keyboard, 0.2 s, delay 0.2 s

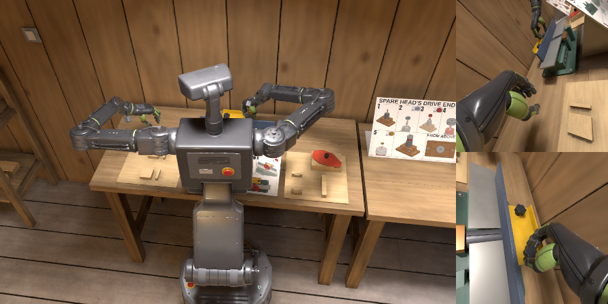R 64 1363 1567, 3 100 -5, -67 6 74, 25, tips 15 26 124, 24 65 125, 5 66 125, -10 42 56, -22 42 51. L -413 1333 1505, 23 97 12, -86 26 -43, 24, tips 15 -27 124, 21 -66 126, 5 -66 125, -13 -67 121, -27 -68 110. Base. Camera 1501, -2 72 70, 100 3 0

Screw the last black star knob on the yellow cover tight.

R> s1 e21 x15 thumb 0 3 -1 index 0 -1 0 middle 0 -1 0
